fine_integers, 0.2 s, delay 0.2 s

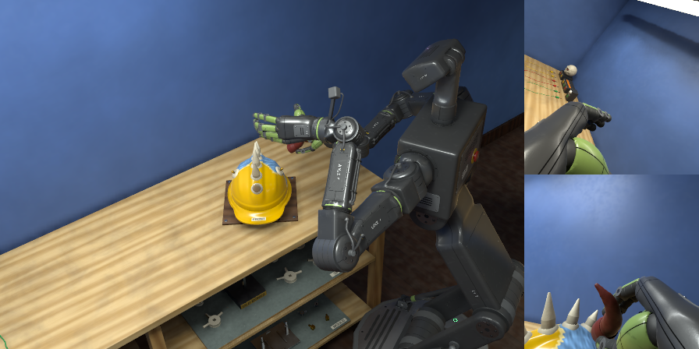R 528 -36 221, 75 43 -50, 65 -35 67, 25, tips 15 26 125, 24 65 125, 7 67 126, -10 43 56, -22 42 51. L 378 302 587, 82 -55 -16, -56 -83 -3, 96, tips 15 12 123, 21 -106 124, 4 -106 125, -13 -107 122, -28 -104 102. Base. Camera -360 1430 1422, 46 -64 -61, -85 -53 -8
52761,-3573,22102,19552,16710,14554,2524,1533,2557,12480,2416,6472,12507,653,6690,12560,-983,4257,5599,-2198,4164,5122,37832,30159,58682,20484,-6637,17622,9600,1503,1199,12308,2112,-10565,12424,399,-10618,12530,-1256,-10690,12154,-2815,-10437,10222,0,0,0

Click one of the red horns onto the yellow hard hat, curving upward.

52248,-2324,20719,22901,14582,15658,1072,1660,3862,12175,2253,5997,12426,606,5951,12275,-991,4274,5569,-2140,4099,5147,37858,30181,58693,20479,-6643,17635,9600,1502,1195,12310,2112,-10562,12425,399,-10616,12531,-1257,-10692,12153,-2816,-10435,10223,5,19,2
